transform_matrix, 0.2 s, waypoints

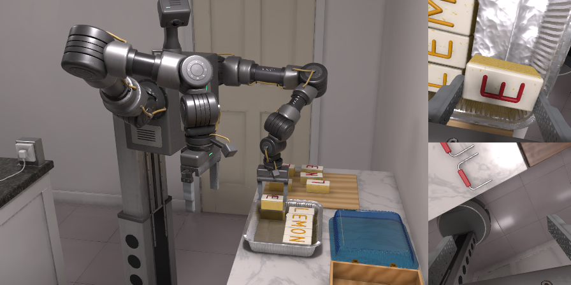R 412 -480 419, 0 0 -100, 0 -100 0, 110. L 360 138 109, 0 0 -100, -97 -24 0, 79. Base. Camera 910 -1368 932, -43 83 -35, 89 45 -3
right matrix: 1.000 0.000 0.000 0.412 0.000 -1.000 0.001 -0.480 0.000 -0.001 -1.000 0.419; gripper: 0.110
left matrix: 0.244 -0.970 0.001 0.360 -0.970 -0.244 0.005 0.138 -0.004 -0.002 -1.000 0.109; gripper: 0.079
base: 0.000 0.000 0.000

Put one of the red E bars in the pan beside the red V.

left matrix: 0.245 -0.969 0.001 0.359 -0.969 -0.245 0.004 0.138 -0.004 -0.002 -1.000 0.095
